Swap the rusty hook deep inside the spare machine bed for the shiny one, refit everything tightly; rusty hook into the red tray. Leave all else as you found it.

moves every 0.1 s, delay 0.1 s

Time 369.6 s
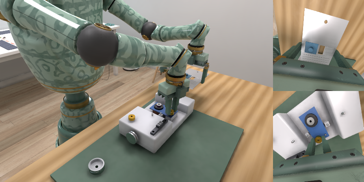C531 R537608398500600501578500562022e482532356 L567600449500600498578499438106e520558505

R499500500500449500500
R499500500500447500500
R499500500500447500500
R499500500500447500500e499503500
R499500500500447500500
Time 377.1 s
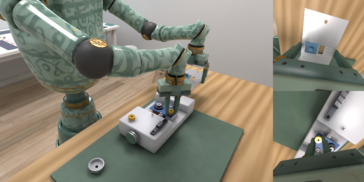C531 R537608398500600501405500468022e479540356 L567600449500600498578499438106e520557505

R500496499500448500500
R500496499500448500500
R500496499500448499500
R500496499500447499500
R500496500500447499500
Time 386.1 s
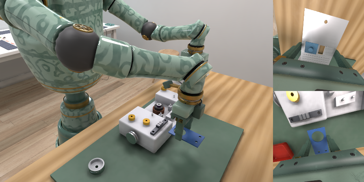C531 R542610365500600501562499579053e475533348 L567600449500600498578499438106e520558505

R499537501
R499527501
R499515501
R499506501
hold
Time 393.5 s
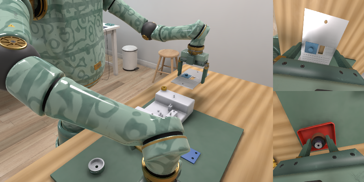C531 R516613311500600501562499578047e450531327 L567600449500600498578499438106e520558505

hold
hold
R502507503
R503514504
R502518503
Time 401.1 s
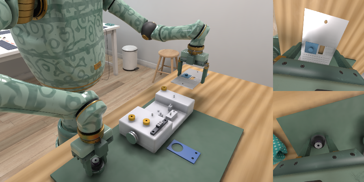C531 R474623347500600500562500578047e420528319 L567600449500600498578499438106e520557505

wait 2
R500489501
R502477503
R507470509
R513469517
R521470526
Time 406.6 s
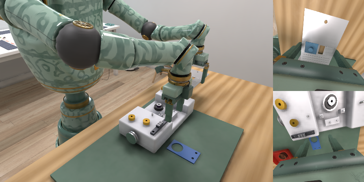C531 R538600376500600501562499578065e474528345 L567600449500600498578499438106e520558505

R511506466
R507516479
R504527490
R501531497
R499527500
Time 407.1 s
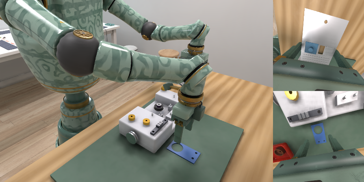C531 R542608365500600501562499578065e474533346 L567600449500600498578499438106e520558505

R499519501
hold
R500501501
hold
hold
hold
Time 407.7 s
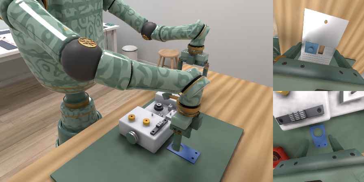C531 R542615365500600500562499578065e475537349 L567600449500600498578499438106e520558505

R499510501
R499521502
R499521501
R500513500
R499506501500500500500
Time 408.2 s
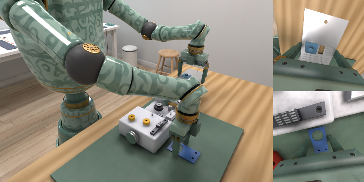C531 R542623365500600500562500578065e475541351 L567600449500600498578499438106e520558505

hold
hold
R500500499500500500476
hold
hold
hold
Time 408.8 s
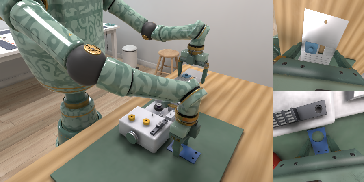C531 R542624366500600501562500578053e475542352 L567600449500600498578499438106e520558505

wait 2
R499489500
R499476500
R500463500
R500457501
R499460504
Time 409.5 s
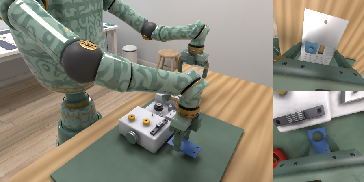C531 R542612365500600500562499578053e474535347 L567600449500600498578499438106e520558505

R498468507
R495480517e501486496
R491490528
R488496539
R486498546
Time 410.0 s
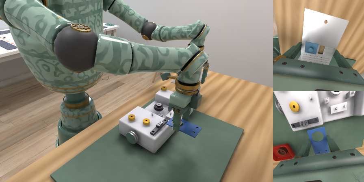C531 R539600375500600500562500578053e475529345 L567600449500600498578499437106e520558505

R484500549
R485499549
R486499546
R487500541
R490503530
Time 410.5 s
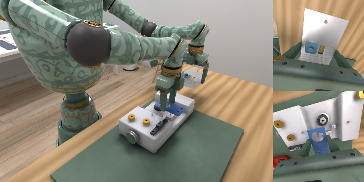C531 R531600400500600500562500578053e480529352 L567600449500600498578499438106e520558505

R494508519
R497513509
R498516503
R499511500
hold
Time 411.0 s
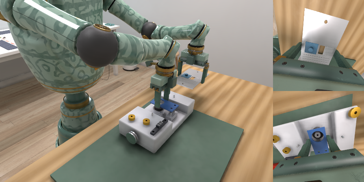C531 R529606408499600500562500578053e482532356 L567600449500600498578499437106e520558505

hold
hold
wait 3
R499502500
R499504501
R499507501
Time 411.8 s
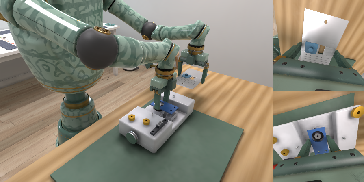C531 R529608407500600500562500578053e481533356 L567600449500600498578499438106e520558505

R499508501
R499508501
R500508500
R500505500
R499501500
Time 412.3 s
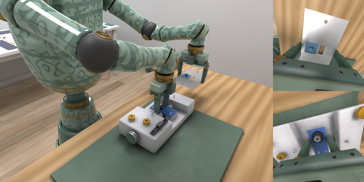C531 R529612408500600501562500578053e481536357 L567600449500600498578499438106e520558505

hold
hold
R499500500500500500512
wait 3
R500498500
R500494500
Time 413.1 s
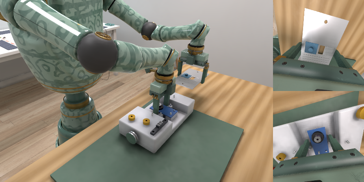C531 R529612408499600501562500578065e481536357 L567600449500600498578499438106e520558505

R500488500
R499481500
R499477500500498500471
R499479499500486500500
R498483497500472500500
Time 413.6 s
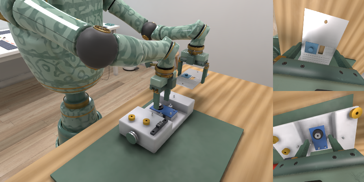C531 R529603407500600501559500581041e481531354 L567600449500600498578499438106e520558505

R496489493500459500500
R493493489500449500500
R490496483500445500500
R487498478500445500500
R484498473500445500500
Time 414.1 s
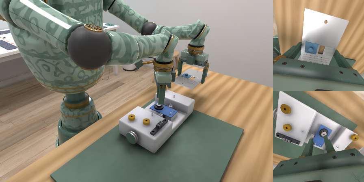C531 R525599401500600501476499597036e476532347 L567600449500600498578499438106e520558505

R482498471500445500500
R482497470500444500500
R483498472500446501500
R485498475499454501500
R488498479500464500500
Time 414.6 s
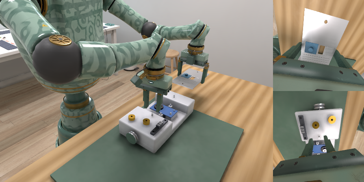C531 R516598386500600501405500532036e463533336 L567600449500600498578499438106e520558505

R491499484500480500500
R493499489500493500500
R496499495
hold
hold
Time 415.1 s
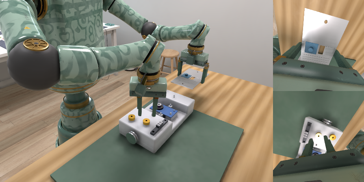C531 R513597379500600501400500506036e458533332 L567600449500600498578499438106e520558505

hold
hold
R499510500
R499519500
R499519500
R499513500
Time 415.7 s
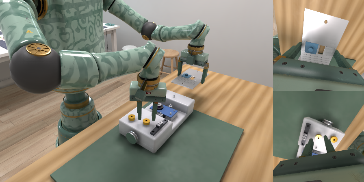C531 R513603379500600501400500507036e458537333 L567600449500600498578499438106e520558505

R499506500
R499502500
hold
hold
R500499500500501500475
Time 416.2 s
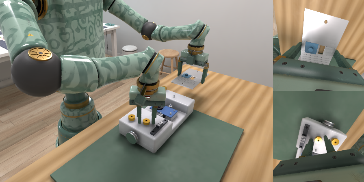C531 R513605379500600501400500507036e457538333 L567600449500600498578499438106e520558505

hold
hold
hold
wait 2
R500493501500478500500
R501488502500456500500
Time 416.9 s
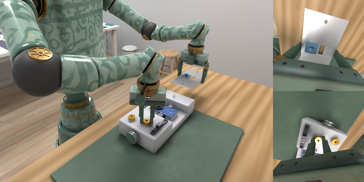C531 R513605379500600501400500503022e457537333 L567600449500600498578499438106e520558505

R506489505500447500500
R511493509500446500500
R519497515500445499500
R525499519500445499500
R529499523500444500500
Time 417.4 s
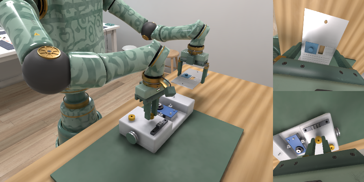C531 R519601384500600501443501418022e465539340 L567600449500600498578499438106e520558505

R530499524500445500500
R529499523500445499500
R526500520500445499500
R519503515500447499500
R512506510501451499500
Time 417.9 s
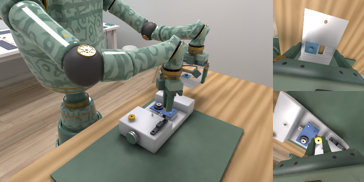C531 R535601396499600500542500409022e476543354 L567600449500600498578499438106e520558505

R506509505501469499500
R502510502500489500500
R500506501
hold
R499500500
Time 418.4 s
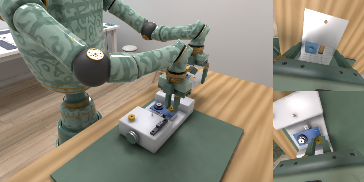C531 R537605398500600500572501431022e477545357 L567600449500600498578499438106e520558505

hold
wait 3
R499502500
R499504500500499500500
R499506500
R500507501
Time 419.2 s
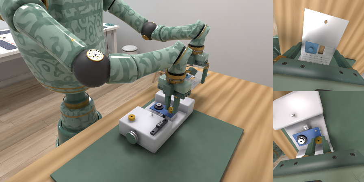C531 R537607398500600500573501432022e477546358 L567600449500600498578499438106e520558505

R500504501
hold
hold
R500500500500522499500
R500500500500545499500
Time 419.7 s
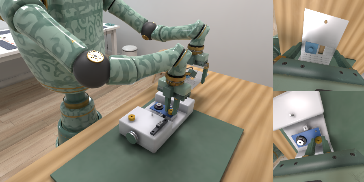C531 R537608398500600500564500423022e477547358 L567600449500600498578499438106e520558505

R500500500500553499500
R500500500500553499500
R500500500500553499500
R500500500500553500500
R500500500500553500500
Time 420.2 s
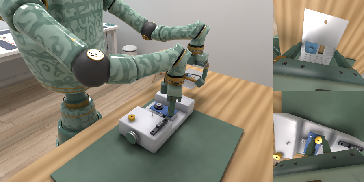C531 R537608398500600501479501402022e477546357 L567600449500600498578499438106e520558505

R500500500500553500500
R500500500500554500500
R499500500500553500500
R499500499500553500500
R499500499500554500500
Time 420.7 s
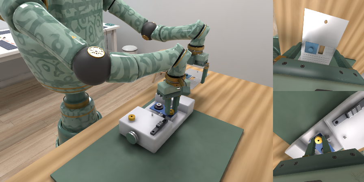C531 R537608398500600501404501474022e477544356 L567600449500600498578499438106e520558505

R499500499500553500500
R499500499500552500500
R499500499500553500500
R499500499500554500500
R499500499500554501500
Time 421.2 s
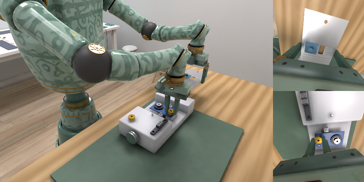C531 R537608398501600501426500567022e478542356 L567600450500600498578499438106e520558505

R499500499500553501500
R499500499500553500500
R498500499500553500500
R498500499500553500500
R498500499500553500500
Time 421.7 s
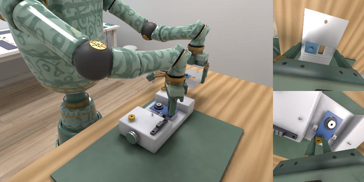C531 R537609398501600501516499599022e479540356 L567600450500600498578499438106e520558505

R498500499500554500500
R498500499500549500500
R498500500500530500500
R498500500500511500500
hold
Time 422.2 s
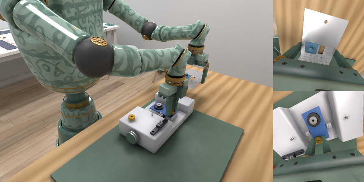C531 R537609398501600501575499566022e479538355 L567600449500600498578499438106e520558505

hold
R498500499500500500510
hold
hold
R500499501
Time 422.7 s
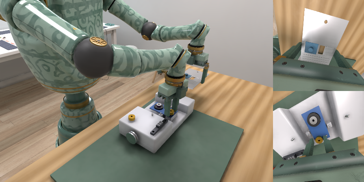C531 R537609397500600501575499566032e479538355 L567600449500600498578499437106e520558505

R500499501500496500500
R500499501500478500500
R499500500500458500500
R499500500500449500500
R500499500500448500500
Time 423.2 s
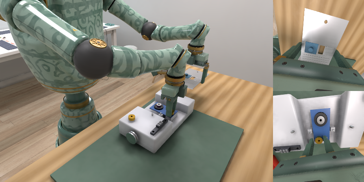C531 R537609398500600501532499595032e479540355 L567600449500600498578499438106e520558505

R500499500500449500500
R499499501500448500500
R499500500500448500500
R500500500500448500500
R500499500500448500500
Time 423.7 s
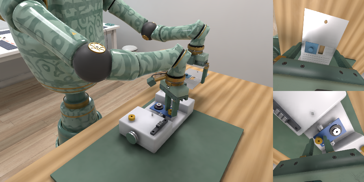C531 R537609398500600501439499580032e478542356 L567600449500600498578499438106e520558505

R499499500500448500500
R499500500500448500500
R499500500500447499500
R499499501500448499500
R500499500500448500500
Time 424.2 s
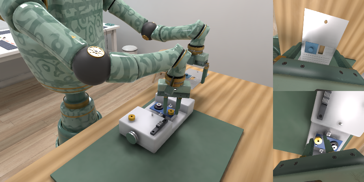C531 R537609398500600501400500494032e477544356 L567600449500600498578499438106e520558505

R500500500500448500500
R499500500500447500500
R499499500500448499500
R500499500500449499500
R499500500500449500500
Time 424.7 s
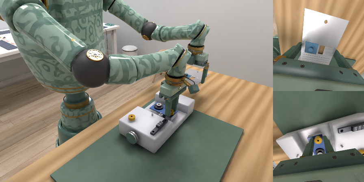C531 R537609398500600501450501414032e476546357 L567600449500600498578499438106e520558505

R499500501500448500500
R500499501500447500500
R500499500500448500500
R499499500500448500500
R499499500500452499500
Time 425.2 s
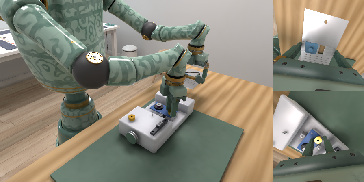C531 R537609398500600501535501406032e476547358 L567600449500600498578499438106e520558505

R500500500500470499500
R500500500500490500500
hold
R499499500500500500479
hold
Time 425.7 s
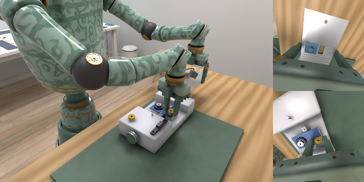C531 R537609398500600501566500425032e476548358 L567600449500600498578499438106e520558505

R499500500
hold
R499500500500504500500
R499500500500522500500
R499500500500542500500
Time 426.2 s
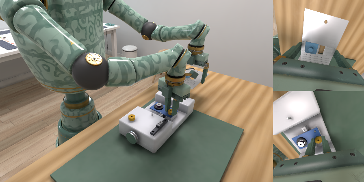C531 R537609398500600501555501417022e476548358 L567600449500600498578499438106e520558505

R499500500500551500500
R500500500500553500500
R500500500500553500500
R500500499500553500500
R500500499500554500500
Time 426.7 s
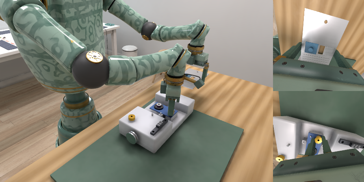C531 R537609398500600501462501408022e476547357 L567600449500600498578499438106e520558505

R500500499500553500500
R499500499500554500500
R499500499500554500500e502493498
R499500498500553500500
R499500498500553500500
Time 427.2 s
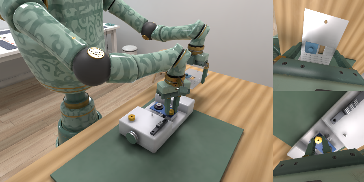C531 R537609398501600501401501483022e477544357 L567600450500600498578499438106e520557505

R499500498500552500500
R499500498500553500500
R498500498500553500500
R498500498500553501500
R498500499500553501500
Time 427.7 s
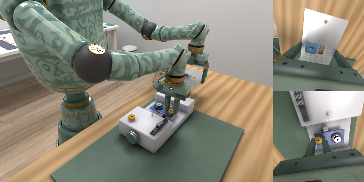C531 R537609398501600501432500574022e478542356 L567600450500600498578499438106e520558505

R498500499500553501500
R498500499500553500500
R498500499500553500500
R498500499500553501500
R498500499500553501500
